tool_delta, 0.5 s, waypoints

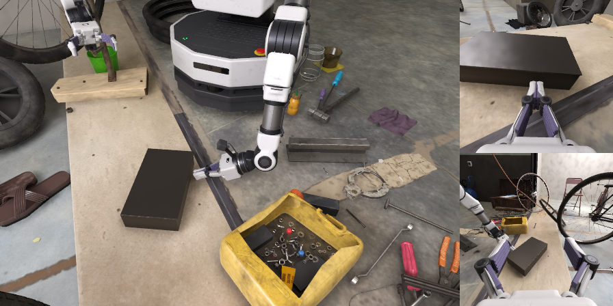R -368 360 784, 50 7 -86, -86 -7 -50, 96. L -84 676 603, -91 40 3, 3 -1 100, 0. Camera 713, 1 69 72, 100 -2 0

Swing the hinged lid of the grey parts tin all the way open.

R500500500500500500500 L528502506501500500501
